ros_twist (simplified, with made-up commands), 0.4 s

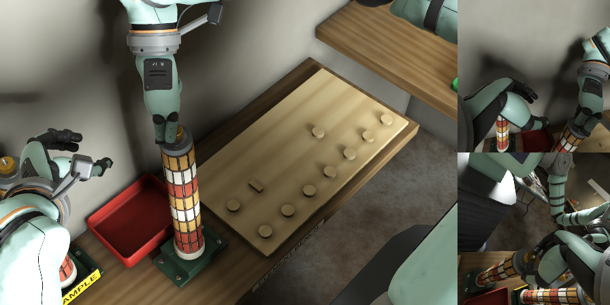R 455 68 325, 0 0 -100, -71 71 0, 8, tips 15 23 90, 15 52 91, 5 36 60. L 469 182 380, 8 -81 -57, -100 -9 -1, 40, tips 13 -13 104, 18 -65 105, 4 -66 105. Base. Camera 32 378 949, 44 -43 -79, -72 -70 -2

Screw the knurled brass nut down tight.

right_twist: {linear: {x: 0.002, y: -0.002, z: -0.002}, angular: {x: 0.00, y: -0.02, z: -1.10}}
right_gripper: {position: 0.000}
right_thumb: {thumb_x: 0.000, thumb_y: 0.007, thumb_z: -0.003}
right_index: {index_x: 0.001, index_y: -0.007, index_z: -0.003}
right_middle: {middle_x: 0.000, middle_y: 0.000, middle_z: -0.008}
left_twist: {linear: {x: 0.000, y: 0.000, z: 0.000}, angular: {x: 0.00, y: 0.00, z: 0.00}}
left_gripper: {position: 0.040}
left_thumb: {thumb_x: 0.000, thumb_y: 0.000, thumb_z: 0.000}
left_index: {index_x: 0.000, index_y: 0.000, index_z: 0.000}
left_middle: {middle_x: 0.000, middle_y: 0.000, middle_z: 0.000}
cmd_vel: {linear: {x: 0.000, y: 0.000}, angular: {z: 0.000}}
